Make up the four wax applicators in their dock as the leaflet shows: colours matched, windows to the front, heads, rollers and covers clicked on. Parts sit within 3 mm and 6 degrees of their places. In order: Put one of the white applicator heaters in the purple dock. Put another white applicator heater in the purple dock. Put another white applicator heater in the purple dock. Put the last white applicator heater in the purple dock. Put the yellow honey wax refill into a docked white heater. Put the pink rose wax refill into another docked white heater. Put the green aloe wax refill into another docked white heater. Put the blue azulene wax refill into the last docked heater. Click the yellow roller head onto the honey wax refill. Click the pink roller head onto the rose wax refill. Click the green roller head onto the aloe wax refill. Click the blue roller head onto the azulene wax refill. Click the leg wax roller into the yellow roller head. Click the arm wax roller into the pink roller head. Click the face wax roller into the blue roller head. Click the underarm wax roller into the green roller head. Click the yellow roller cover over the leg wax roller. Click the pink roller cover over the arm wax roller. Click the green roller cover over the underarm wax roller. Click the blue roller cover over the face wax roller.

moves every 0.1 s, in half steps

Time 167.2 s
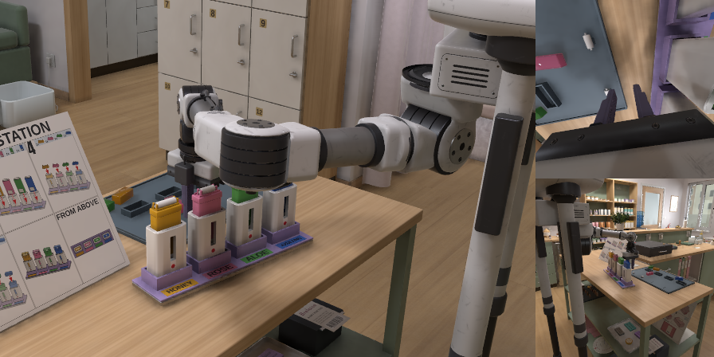C524 R472663574501600500579499439030e498594488

Re499508501
hold
R500498500
hold
R496498501500500500494
R486498503
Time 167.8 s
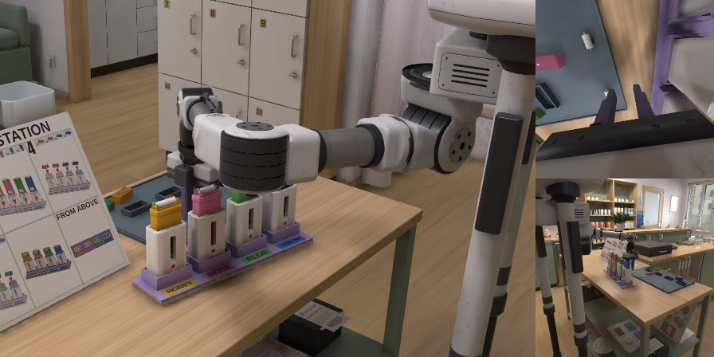C524 R472664574501600500579500439030e498595488

R472496509
R456492513
R452490515e485496524
R461492512e488494521
R476496507e493492513
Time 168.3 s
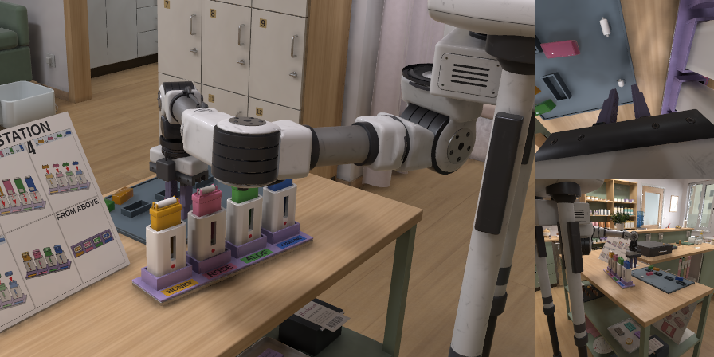C524 R464662577501600500579499439024e495595493

Re497496506
hold
hold
R500512500
R497526500
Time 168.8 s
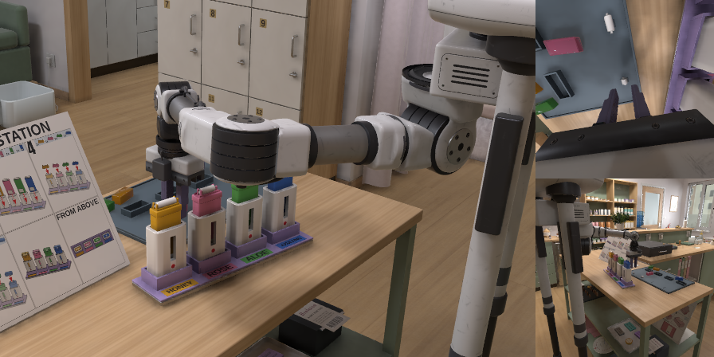C524 R462663577501600500579499439024e495594494

R497538500
R500538500
R500534500
R500528500
R500518500
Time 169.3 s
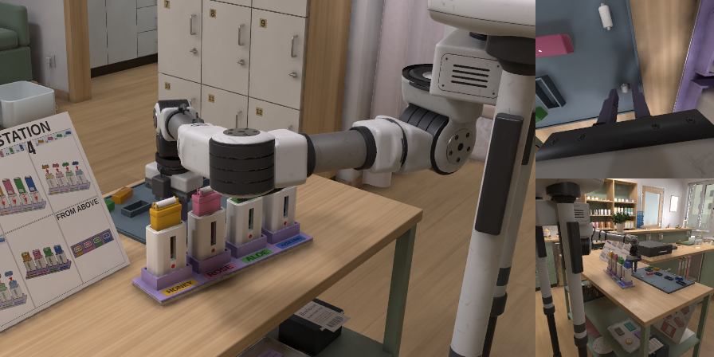C524 R461672577501600500579499439024e494599494

R500512500
hold
hold
hold
R500500500500500500476
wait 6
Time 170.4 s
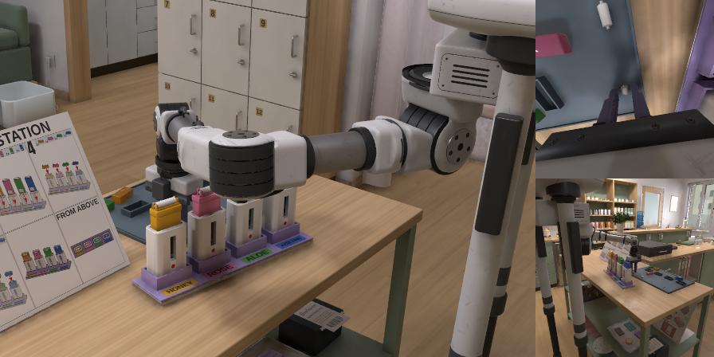C524 R461673577501600500579500439017e494600494

hold
hold
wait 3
R503490497500490500500
R508480494500476500500
R514464489500456500500e511472483
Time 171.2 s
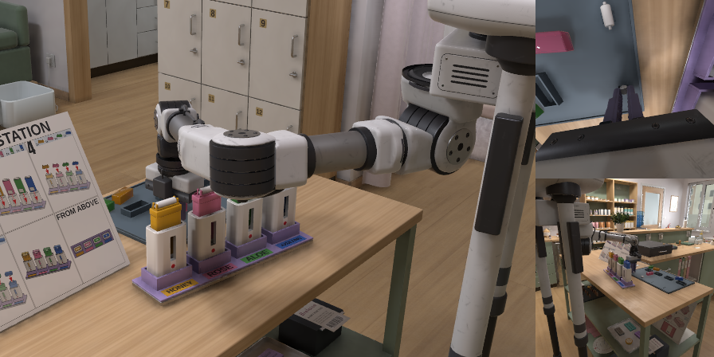C524 R462671577501600500583500445010e495600493

R518452484500440500500
R520442483500432500500
R522442483500430500500
R522442483500428500500e517464483
R522442483500428500500e520460480
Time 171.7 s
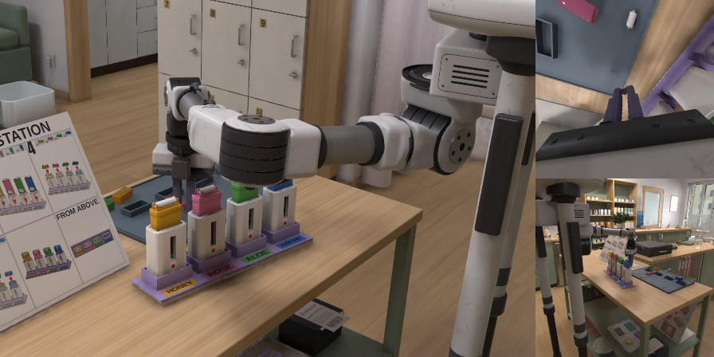C524 R467658573500600500600500498010e499591488

R522442483500428500500e521456481
R522442483501428499500e522458483
R522442483500428497500e522456486
R521442484500428497500e522456488
R521442484500428500500e525454488
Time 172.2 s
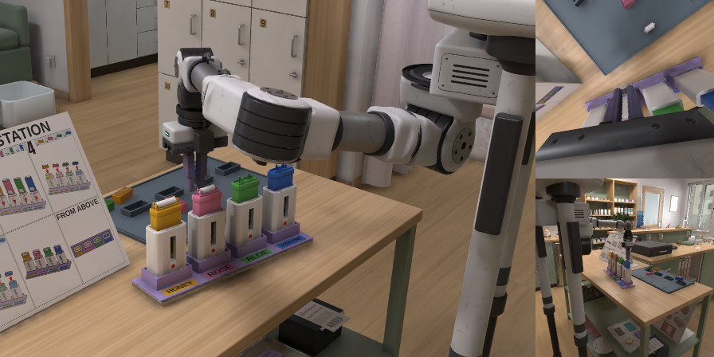C524 R472644569501600500586499552010e504580484

R522444483500430500500e531450485
R522442483500430500500e531456485
R522442483500428500500e522480486
R522442483501428499500e521488484
R521444481501428499500e525478486
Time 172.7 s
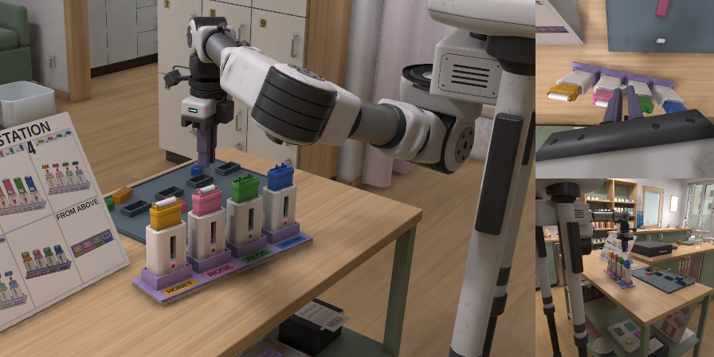C524 R478628564500600500534500594010e511572480

R521444481499428499500e521484487
R522446483499428499500e522482488
R522452483500426500500e520492486
R524460481500424500500e522488486
R524478481501424499500
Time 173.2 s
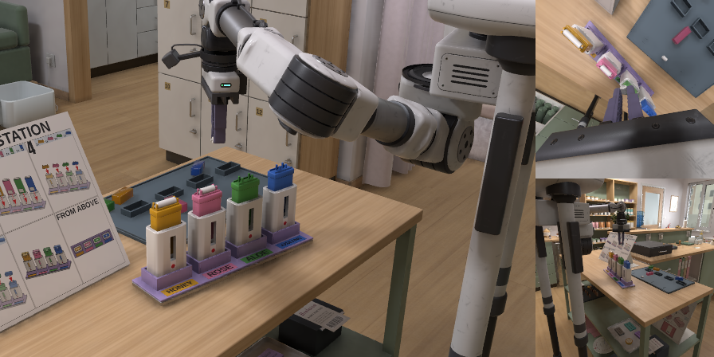C524 R483616560500600500471500596010e517568476

R521502481499428499500e522496483
R517536486500442500500e507524482
R511562491500460500500
R506566494501478499500
R503554497
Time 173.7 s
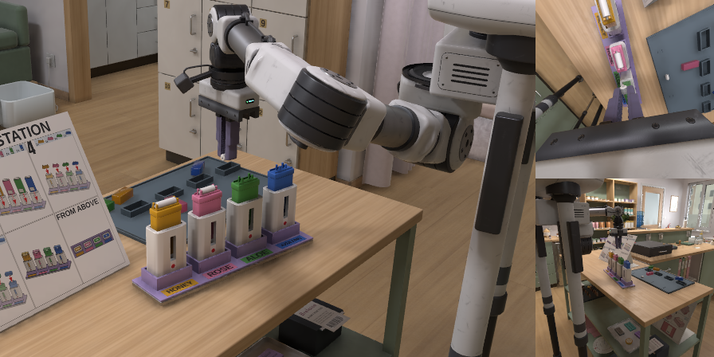C524 R487624556501600500433501574010e519572472

R500530500
hold
hold
hold
R506502506
R511506511
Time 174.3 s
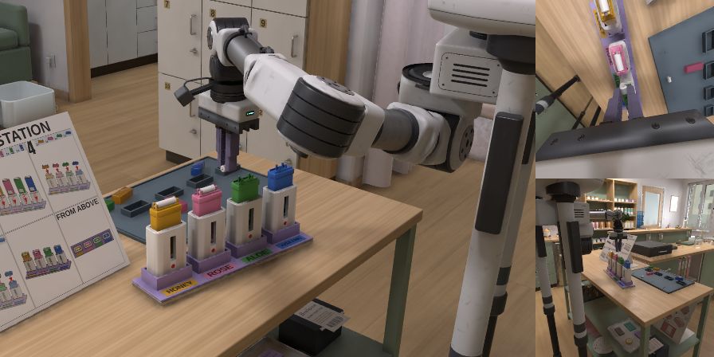C524 R487628557501600501433500574010e519574472

R519508518
R524510524
R530510527
R529510525
R521508521500500500500
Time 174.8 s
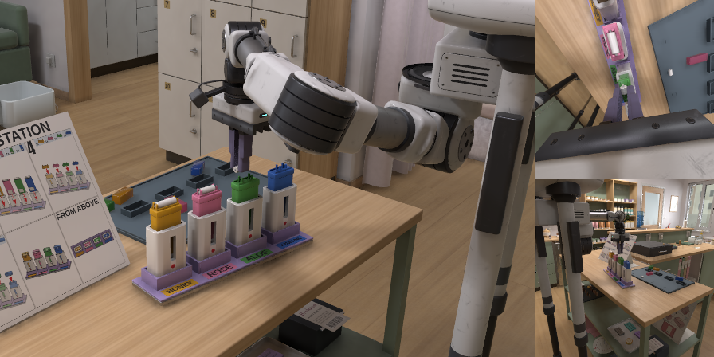C524 R493630561501600500433500574010e516573474

R516508515
R509510508
R504512504
R500514500
R500516500
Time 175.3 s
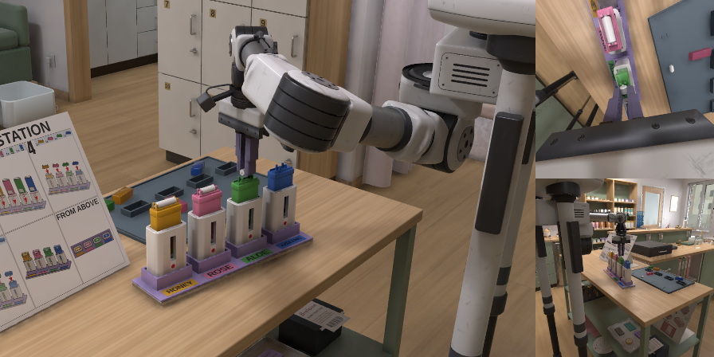C524 R496633564501600500433500574010e514574475

R500516500e500500500
R500512500
R500506500
hold
R500502500
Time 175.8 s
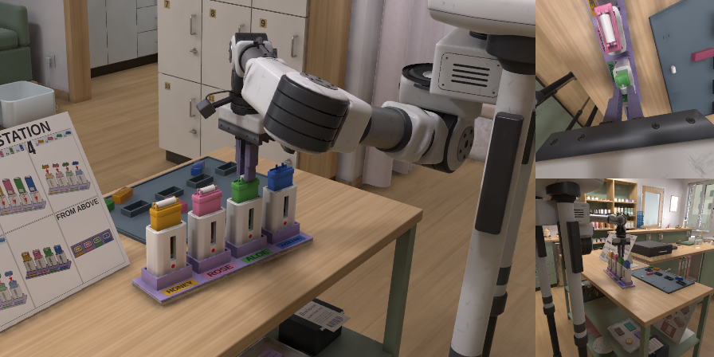C524 R496636564501600500433500574010e514574475

hold
hold
R500500500500500500510
R500500500500500500505
hold
hold
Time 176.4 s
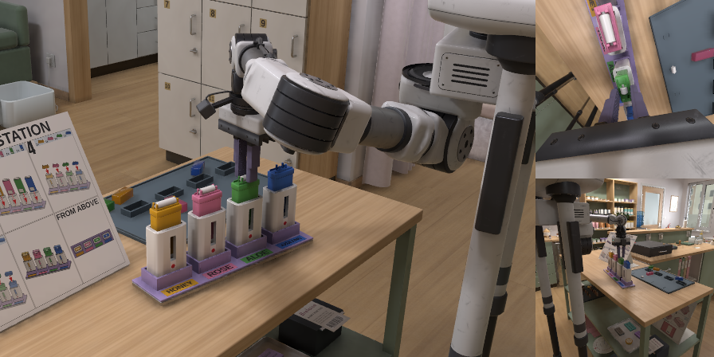C524 R496636564501600500433500574016e514574475

R500494500
R500488500
R500484500
R500488500
hold
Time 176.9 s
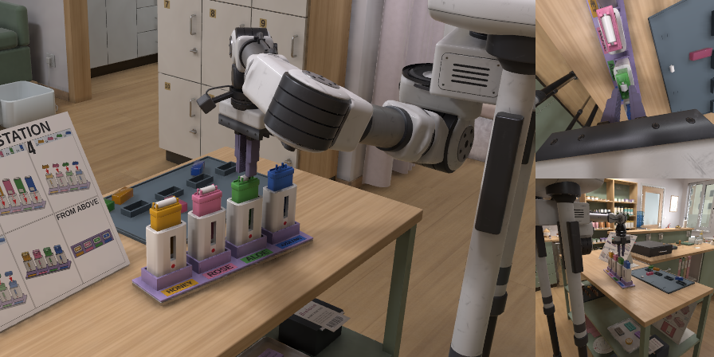C524 R496633564501600500433500574015e515573475

hold
R500500500500500500484
hold
hold
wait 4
R500504500
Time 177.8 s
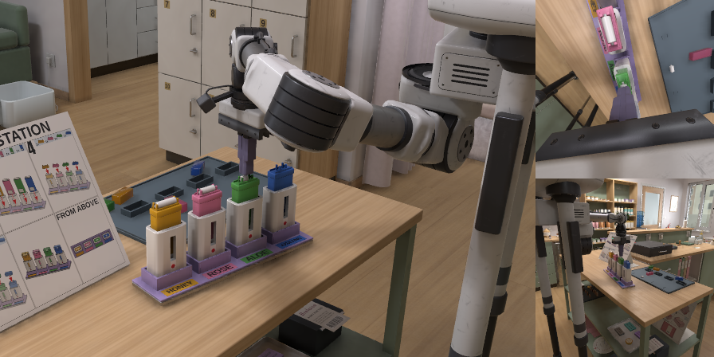C524 R496633564501600500433500574000e515573475

R500510500
R500516500
R500518500
R500526500
R500534500
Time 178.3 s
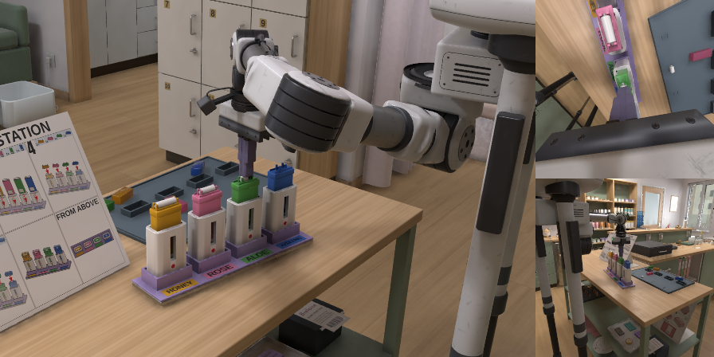C524 R496634564500600500433500574000e514574475

hold
hold
hold
R500518500
R501502499
R500492500
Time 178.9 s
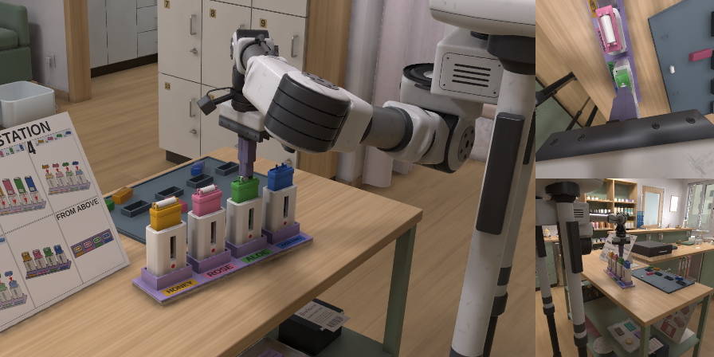C524 R496634564500600500433500574000e514574476

R500484500500500500523
R500470500500500500500
R500464500e509478503
R500466500
R500474500
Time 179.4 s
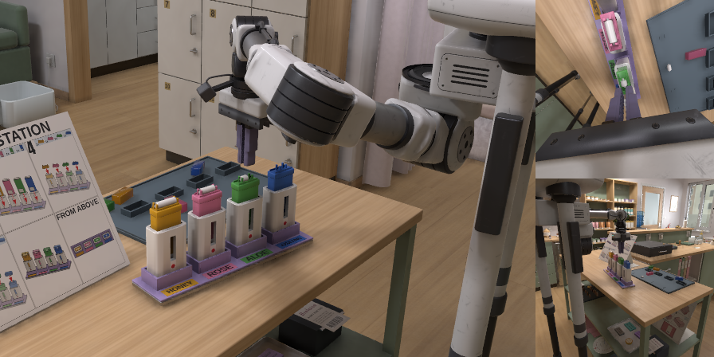C524 R496628564500600500433500574006e516571476

R500484500
hold
hold
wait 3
R499512499500500500496
R500524497
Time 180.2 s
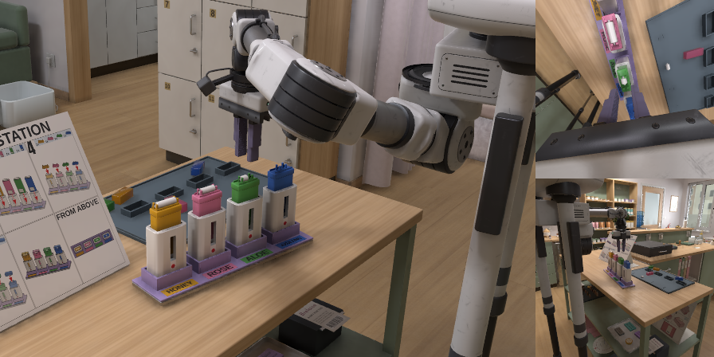C524 R496626564501600500433500574023e516570476

R500536500
R500538500
R500534500
R500526500
R500518500
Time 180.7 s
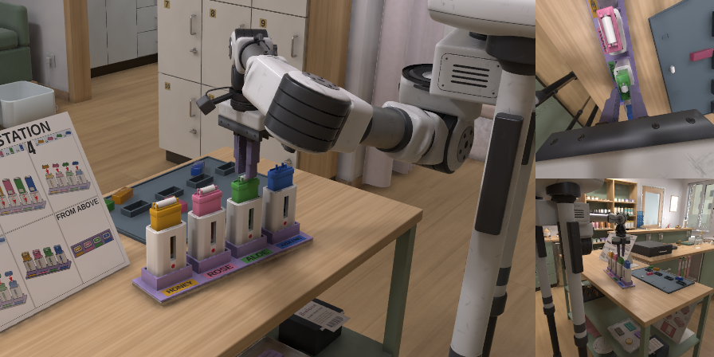C524 R496634564501600500433500574019e515574475

R500510500
R500504500
hold
R500500500500500500481
hold
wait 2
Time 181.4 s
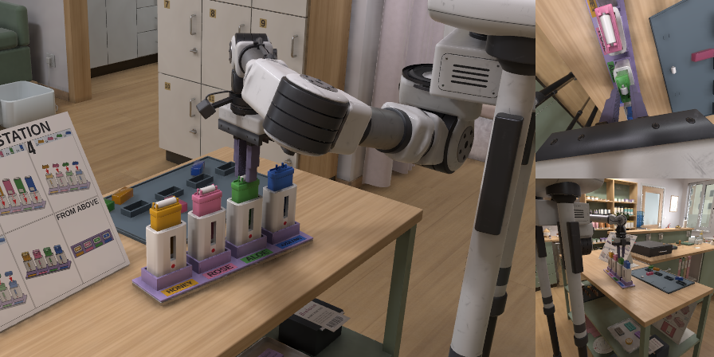C524 R496636564501600500433500574019e514575475

hold
hold
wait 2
R500498500
R500494500
R500488500
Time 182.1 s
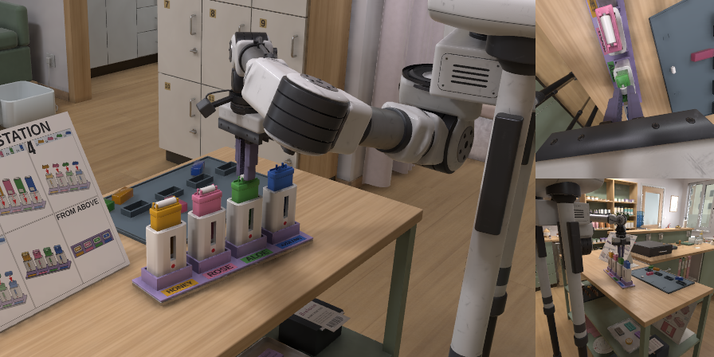C524 R496635564501600500433500574010e514574475

R500482500
R500476500
R500476500
R500484500
hold
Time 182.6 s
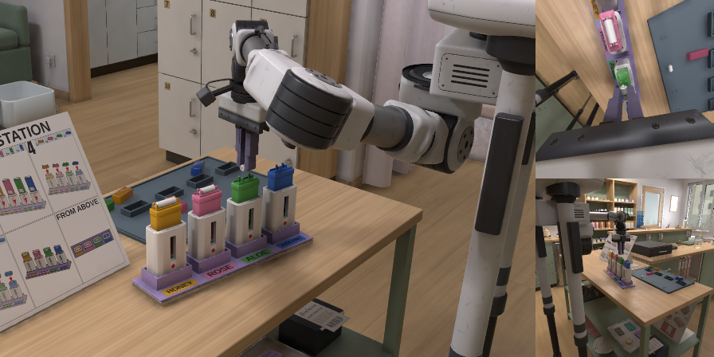C524 R496630564501600500433500574010e515573475

hold
hold
R503486503e503488503
R509472508e503478508
R526476522e489488517
R540492536e466516526
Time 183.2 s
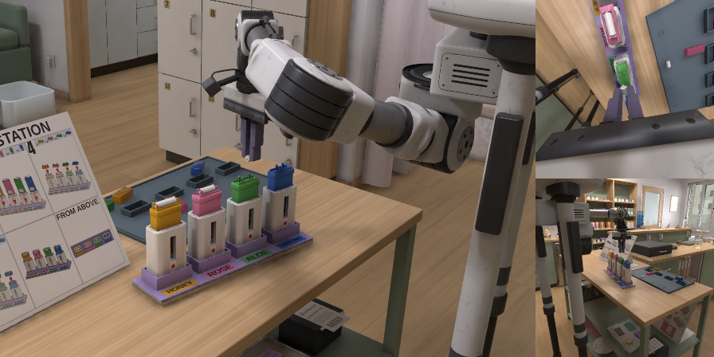C524 R499626567500600500433500574010e515570477

R543506539e462520527
R533510532
R520508517500498500500
R507504507
hold
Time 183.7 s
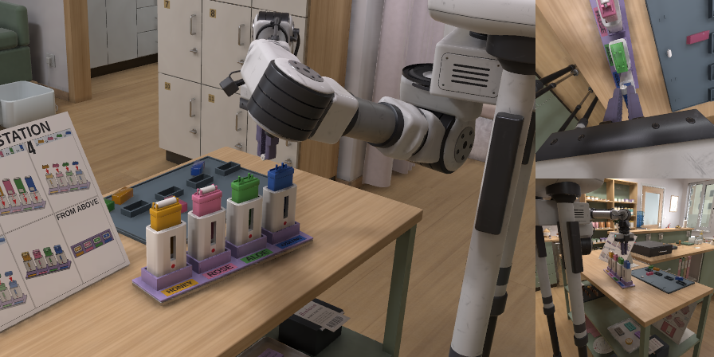C524 R505628572500600500432500573010e509572482

hold
R500500500
R503502503
R507504507
R514506514
R521508521
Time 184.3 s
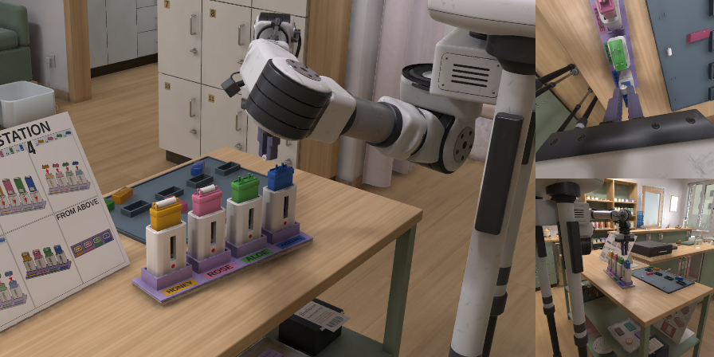C524 R506629573500600500432500573010e508572483

R527510527
R529512528
R524510524
R519508518
R511508511
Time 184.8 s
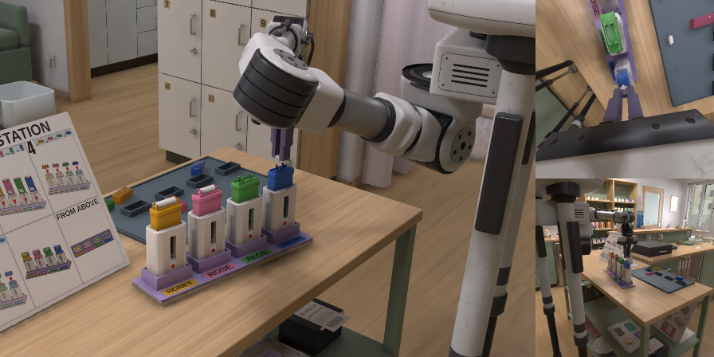C524 R512631579500600500432501573010e504570489

R506512506
R501512501
R500510500
R500508500
R500508500
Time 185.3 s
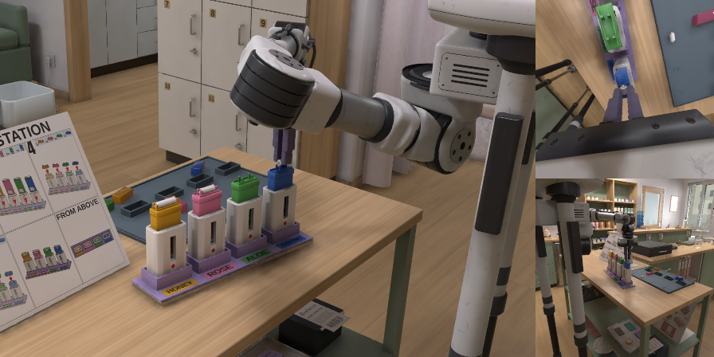C524 R513633580501600500432501573010e503571490

R500506500
hold
hold
R500502500500500500510
R500502500500500500505
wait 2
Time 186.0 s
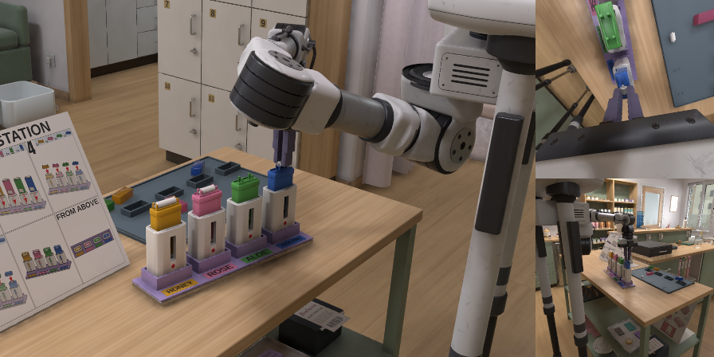C524 R513634580500600500432500573012e503571490

hold
hold
R500496500
R500494500
R500492500
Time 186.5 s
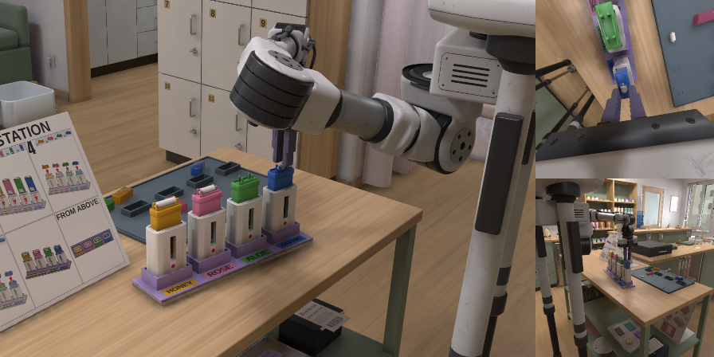C524 R513634580501600500432500573015e503571490

hold
R499496499
hold
R500500500500500500484
hold
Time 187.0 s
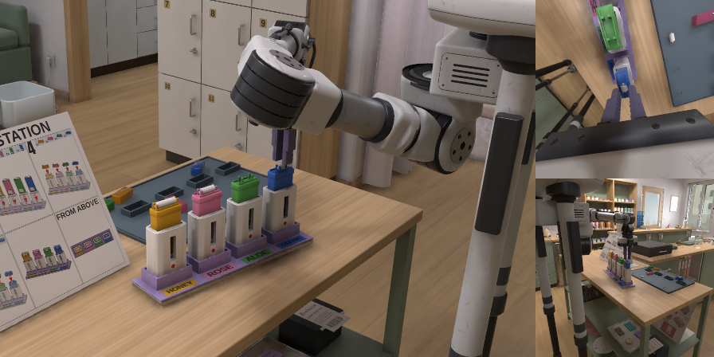C524 R513633580500600500432500573015e503571490

hold
hold
hold
hold
R500502500
R500506500
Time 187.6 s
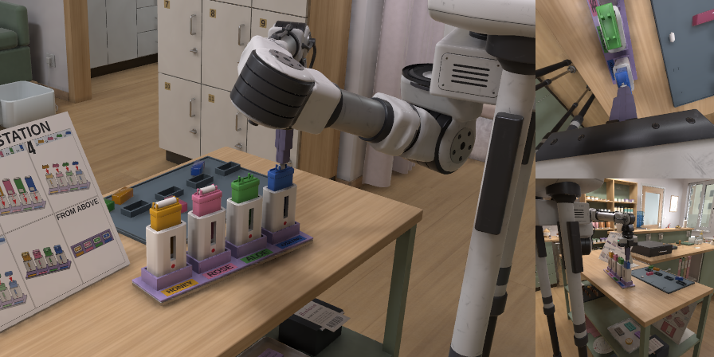C524 R513633580500600500432500573000e503571490

R500512500
R499518501
R500522500
R500530500
R500534500
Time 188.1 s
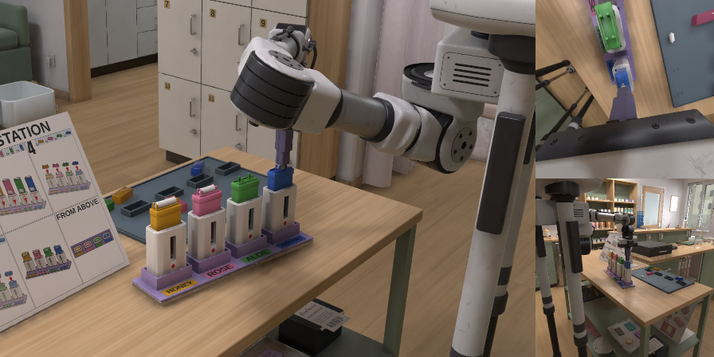C524 R513634580499600500432499573000e503571490

hold
hold
R500518497
R500500497e506496497
R497484500e507490498
R492468503e506486500
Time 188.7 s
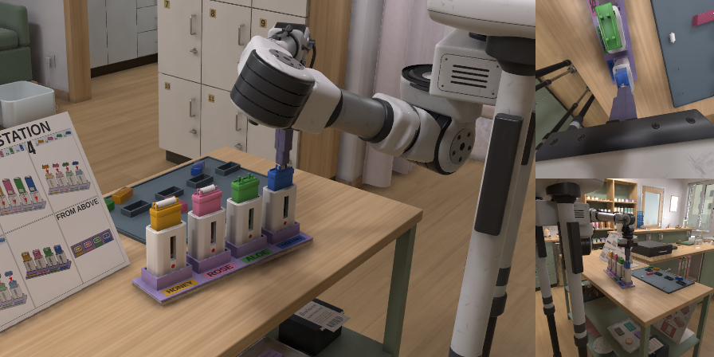C524 R512633580500600500432500573000e504570490

R475462512501496499500
R454474522500494500524
R430504535500490500500
R416530541500488500500
R410552544500488500500
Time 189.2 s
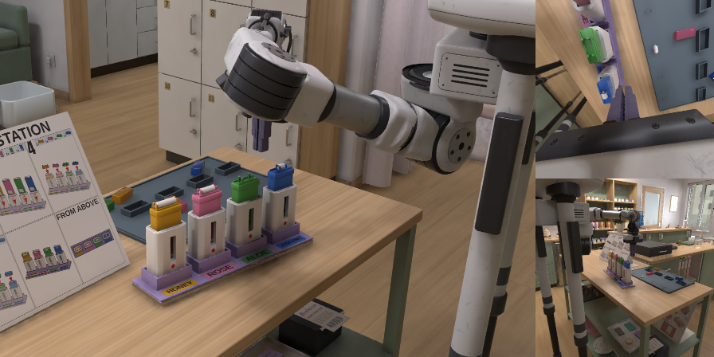C524 R500631586501600500428501569010e500570496

R414564542500488500500e464528546
R420576539501488501500e467532546
R427582535501490501500e468542541
R438592529501492501500e471548536
R452596523501494501500
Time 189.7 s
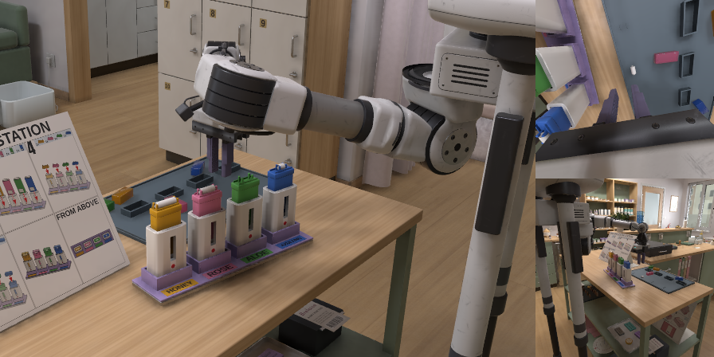C524 R481649595502600500422501562024e491579506

R472580514500496503500
R487558507
R496530501
hold
hold
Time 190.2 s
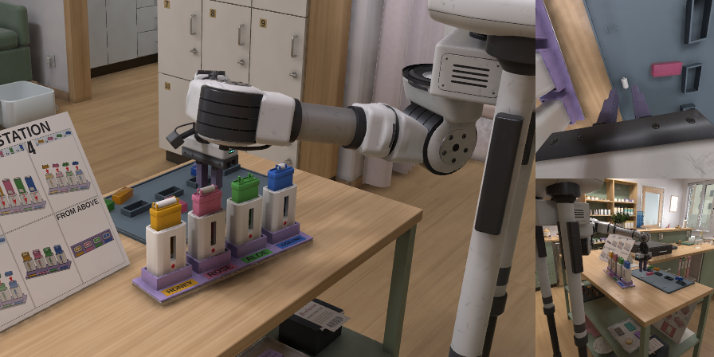C524 R477662597501600500421501561024e489586509

hold
R501512501
R501526501
R501538501
R500538503e496514504
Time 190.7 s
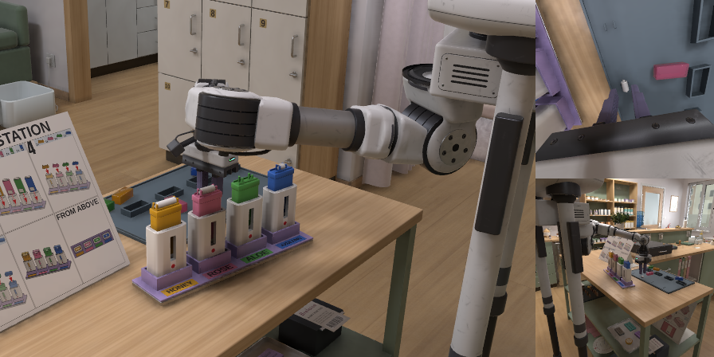C524 R477667598500600500421500561024e488589510

R500534503e496512507
R500528500e497510503
R499520499
R500510500
R500504500
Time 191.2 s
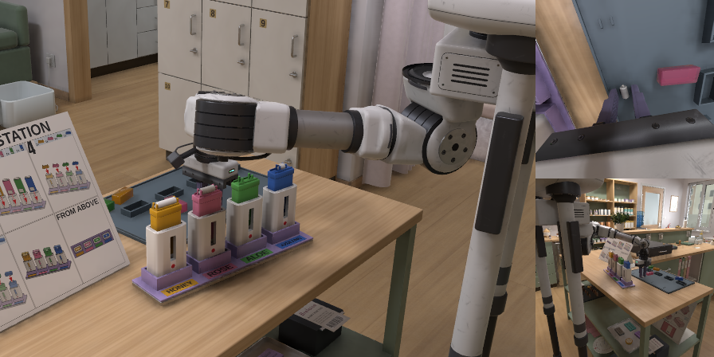C524 R477673598500600500421500561024e487591511

hold
R500500500500500500476
hold
hold
hold
hold
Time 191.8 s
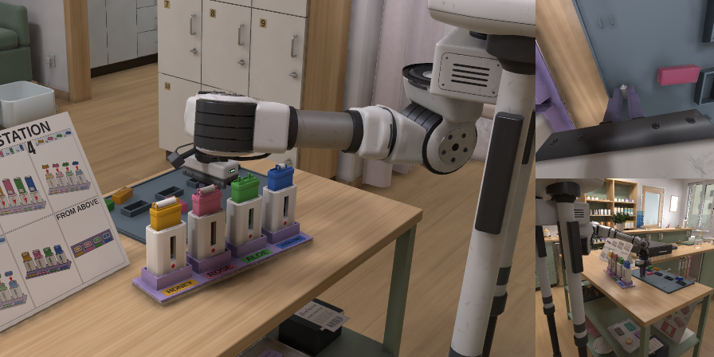C524 R477673598500600500421500561010e487591511

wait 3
R500484497
R501464493
R504436482500502500500
R508416469500504500500e524450462
R512406453501506499500
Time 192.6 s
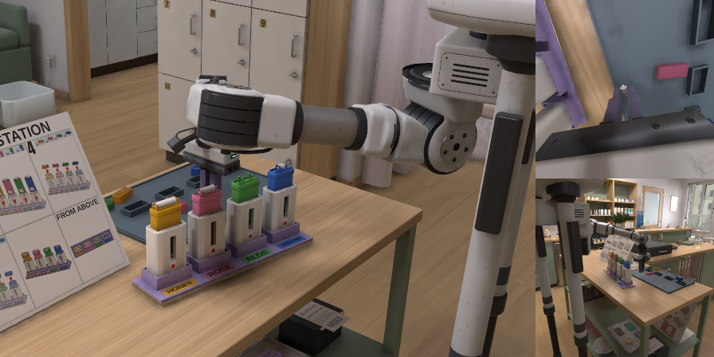C524 R478664595500600500421500561010e490585506

R516408443499508499500
R518414433499508499500
R519416429499508499500e550458434
R519420423499510499500e557462430
R520422422499510499500e560468433
